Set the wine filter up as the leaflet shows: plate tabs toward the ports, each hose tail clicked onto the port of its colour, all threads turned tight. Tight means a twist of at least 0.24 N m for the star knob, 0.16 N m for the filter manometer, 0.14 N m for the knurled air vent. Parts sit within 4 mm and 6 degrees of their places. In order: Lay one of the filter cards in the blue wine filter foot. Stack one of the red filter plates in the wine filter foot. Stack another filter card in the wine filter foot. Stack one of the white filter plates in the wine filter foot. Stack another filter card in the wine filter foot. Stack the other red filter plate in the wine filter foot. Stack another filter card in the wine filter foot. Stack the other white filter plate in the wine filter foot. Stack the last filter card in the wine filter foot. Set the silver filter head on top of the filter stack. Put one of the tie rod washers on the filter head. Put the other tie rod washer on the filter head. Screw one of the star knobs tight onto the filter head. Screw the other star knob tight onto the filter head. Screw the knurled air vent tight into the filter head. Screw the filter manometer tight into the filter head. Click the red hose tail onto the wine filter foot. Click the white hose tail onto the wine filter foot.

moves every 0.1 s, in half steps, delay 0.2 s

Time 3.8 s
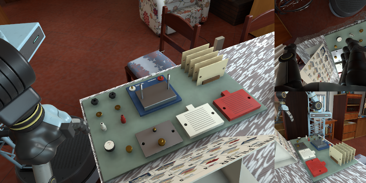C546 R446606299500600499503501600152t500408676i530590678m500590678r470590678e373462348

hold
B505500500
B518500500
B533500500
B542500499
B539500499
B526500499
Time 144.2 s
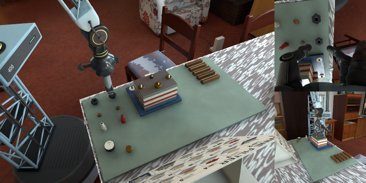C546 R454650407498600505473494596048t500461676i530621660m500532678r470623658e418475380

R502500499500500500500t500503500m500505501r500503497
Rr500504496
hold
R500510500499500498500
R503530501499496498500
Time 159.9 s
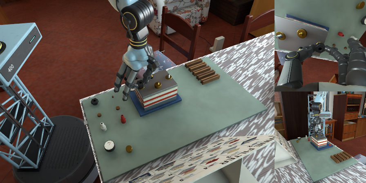C546 R491634392496600498414495450024t500475675i530595677m500522677r470597676e427483439

R498498501500606500500
R498498501500600500500
R499498503500584500500
R499498503500568500500
R499498503500544500500
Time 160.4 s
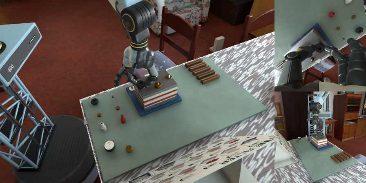C546 R491634392495600502408495538024t500475675i530595677m500522677r470597676e429490450

R499498503500520500500
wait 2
Rt500518494m500475490
Rt500506498m500491497
Rt500499500m500500501
R498498501500494500500m500501500
R498498501500478500500
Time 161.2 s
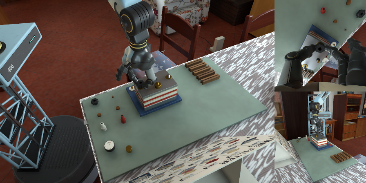C546 R491634392496600503422495562025t500474676i530595677m500522677r470597676e430493453

R500500500500458500500t500500499m500501499
R500500500500434500500t500498499m500503499
R500500500501416502500t500494500i500510495m500508500r500509495
R498498501500402500500t500493500i500517491m500509500r500516491
R499500498500394500500t500494500i500518489r500516490
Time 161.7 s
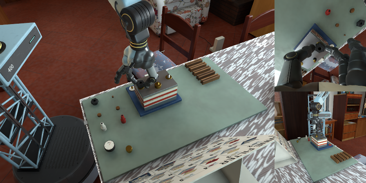C546 R491634393495600502408495539030t500471675i530595677m500525677r470597676e429490450

R500498500500390500500t500498500i500515490m500502500r500514491
R499500498500390500500i500512491
R500500500500390500500t500502500i500511491r500507494
R498500501500390500500
R500498500500390500500r500505496
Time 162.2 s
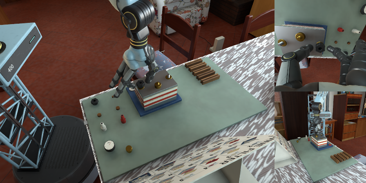C546 R491634393495600497414495450045t500465675i530617664m500533678r470614666e427483440

R500498500500390500500i500502498
R499498498500390500500
R500500500500392500500i500501499r500505496
R500500500500392500500r500505495
R500498500500390500500
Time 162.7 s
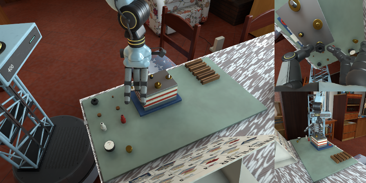C546 R491634392500600494494494400043t500466675i530624657m500532677r470620662e424477427

R499498498500390500500r500504496
R497500499500390500500
R500500500503392501500
R500500500503390501500
R501500497501390502500
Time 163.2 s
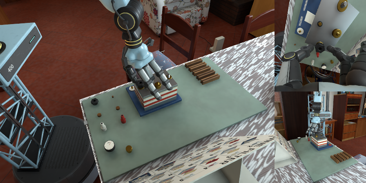C546 R491634392505600495579493439043t500466675i530625657m500532677r470621661e421473411

R499500498500390500500r500505496
R500500500500392500500
R499500498502392499500
R499500498503390501500r500501499
R499500498501392502500
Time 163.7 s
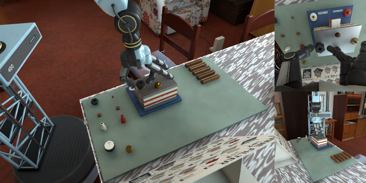C546 R491634393506600501595494531043t500466675i530625657m500532677r470624658e419472393

R502500499501398502500
R501500502500408500500
R500502500500424500500
R499500498500442500500
R500500500500468500500
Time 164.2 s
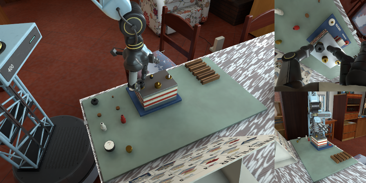C546 R491634393503600505532495594043t500466675i530625657m500532677r470625657e418476376

R500500500
hold
hold
hold
Rt500503501m500498501
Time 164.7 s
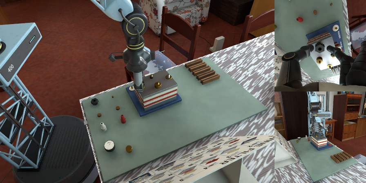C546 R491634392502600505506495600043t500466675i530625657m500532677r470625657e418477372

Rt500506501m500494501
Rt500509500m500491500
R500500500501502502500t500505500m500495500
Rt500506500m500494500
R500500500500506500500t500504499i500500501m500496499r500499501
R498500501499520498500t500514495i500496504m500480492r500496504
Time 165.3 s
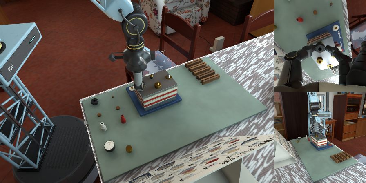C546 R491634392501600505507495600030t500472676i530625657m500525678r470625657e418477372

R499500503500538500500t500524490i500493506m500465483r500493506
R499500503502562499500t500525490i500493506m500465483r500492507
R501498502502582499500i500492506r500490508
R499498503500598500500i500492506m500466484r500492506
R499498503500606500500t500523491i500492506m500467485
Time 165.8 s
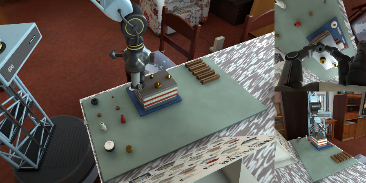C546 R491634392502600505532494595024t500475676i530619662m500522677r470618663e418476375

R499498503500610500500i500492505r500496503
R501498502499610498500t500522491i500492505m500468486r500497502
R501498502500612500500i500492505
R501498502500612500500i500492505
R501498502500610500500i500493504
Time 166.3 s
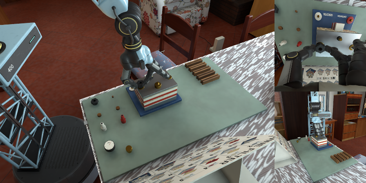C546 R491634392506600502594494533024t500475676i530607670m500522677r470609669e419473391

R501498502499610498500m500469486r500499500
R501498502499610498500
R500498500498612501500i500498501r500498501
R502498499498612501500r500495503
R500498500498610501500
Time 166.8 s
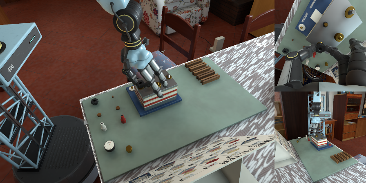C546 R491634392506600497580494440024t500475675i530599675m500523677r470606671e421473410

R500498500499610498500
R500498500499610498500
R500498500500610500500
R499498498500610500500
R499498498498610501500
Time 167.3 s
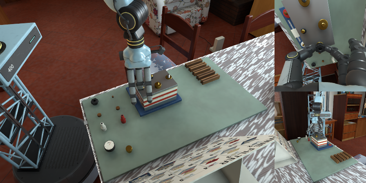C546 R491634393501600495494495400024t500475675i530598675m500523677r470602674e424477427

R499498498498610501500
R500498500500610500500
R497498499500608500500
R497498499500608500500
R497498499500608500500
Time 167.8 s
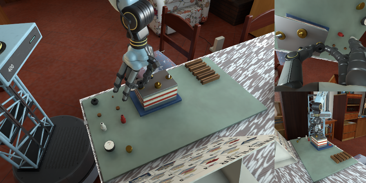C546 R491634392495600497414495449024t500475675i530598676m500523677r470602674e427484441

R498498501500604500500
R498498501500594500500
R496498502500576500500
R497498504500556500500
R497498504500532500500
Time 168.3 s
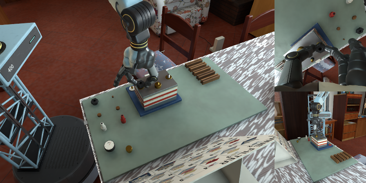C546 R491635392495600502407495537024t500475675i530598676m500523677r470602674e429491450

hold
hold
R497498504501498502500
hold
hold
